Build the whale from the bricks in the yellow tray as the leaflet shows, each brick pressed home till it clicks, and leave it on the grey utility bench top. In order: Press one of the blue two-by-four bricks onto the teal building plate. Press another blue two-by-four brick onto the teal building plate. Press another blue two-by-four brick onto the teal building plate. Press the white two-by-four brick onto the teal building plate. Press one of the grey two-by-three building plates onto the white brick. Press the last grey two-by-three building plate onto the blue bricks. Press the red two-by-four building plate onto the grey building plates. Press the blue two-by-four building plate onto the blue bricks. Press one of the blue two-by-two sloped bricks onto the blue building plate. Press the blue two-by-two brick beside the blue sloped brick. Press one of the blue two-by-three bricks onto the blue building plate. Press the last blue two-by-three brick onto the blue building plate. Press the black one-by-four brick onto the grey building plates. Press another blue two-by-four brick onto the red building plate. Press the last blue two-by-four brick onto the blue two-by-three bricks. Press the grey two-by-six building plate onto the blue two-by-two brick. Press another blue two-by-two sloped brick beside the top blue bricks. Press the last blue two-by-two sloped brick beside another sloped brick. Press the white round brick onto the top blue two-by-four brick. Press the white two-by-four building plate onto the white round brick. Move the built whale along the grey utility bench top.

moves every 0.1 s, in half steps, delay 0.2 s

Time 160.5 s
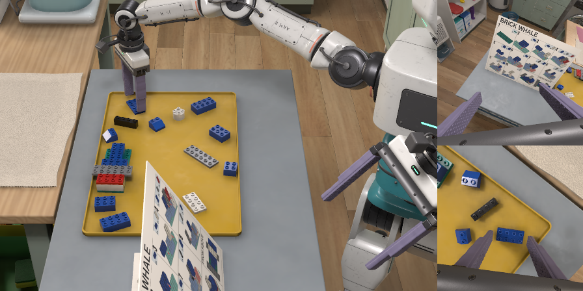C538 R438791661499600500453500588076e509705641 L550717466436576493454470584128e662696465

R500512500
R500508500499500498460
R500504500499500498460
R500502500500500500460
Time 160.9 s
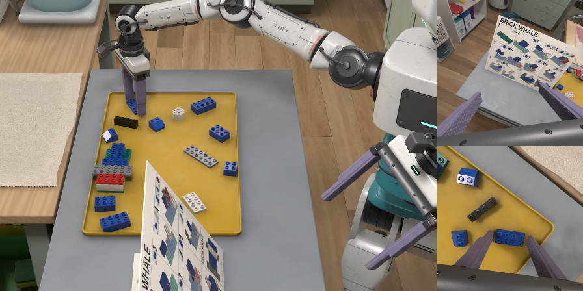C538 R438794661500600500453500588076e508707641 L550718466436576493454470584128e662696465

R500502500501500502460
R500502500500500500490
R500502500500500500490
R500502500500500500490
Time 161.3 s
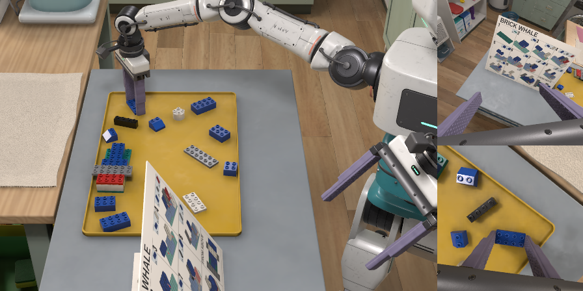C538 R438795661500600500453500588063e508707641 L550717466436576493454470584128e662696465

hold
hold
hold
hold
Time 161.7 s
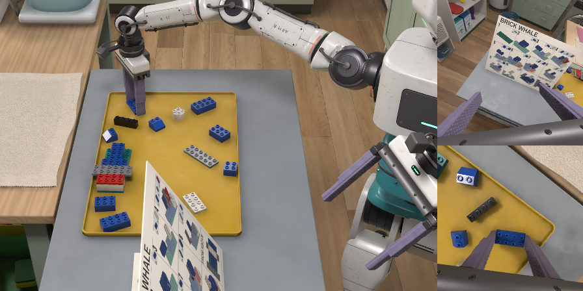C538 R438795661500600500453500588063e508708641 L550718466436576493454470584128e662696465

hold
R499484498
R500466493500496500500
R497452471500486500500
R494450441500472500500
R493468406500458500500
